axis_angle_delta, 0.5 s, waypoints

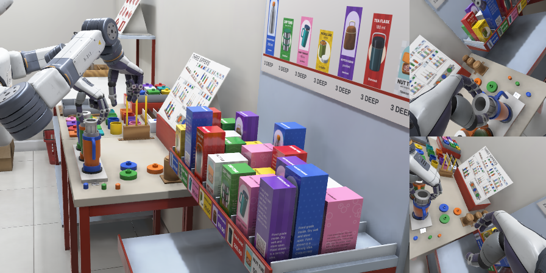R 443 -250 1162, 0 0 -100, 77 64 0, 57, tips 15 11 124, 24 83 125, 6 82 125, -10 41 66, -21 39 60. L 376 -27 1045, -1 0 -100, -94 34 1, 44, tips 15 -15 125, 24 -74 125, 6 -75 125, -10 -41 61, -22 -40 56. Base. Camera 228 -1577 1471, 32 90 -29, 95 -32 5

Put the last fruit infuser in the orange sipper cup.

right position: 0.0 0.0 0.0; gripper: 5.7; thumb: 0.0 0.0 0.0; index: 0.0 0.0 0.0; middle: 0.0 0.0 0.0; ring: 0.0 0.0 -0.1; little: -0.1 0.0 -0.1
left position: 0.0 -0.1 -3.4; rotation: -0.35 -0.84 0.42 0.1; gripper: 2.9; thumb: -0.1 -0.5 -0.1; index: -0.1 0.2 0.0; middle: 0.0 0.3 -0.1; ring: 0.0 0.0 0.1; little: 0.0 0.0 0.0
base: 0.0 0.0 0.0
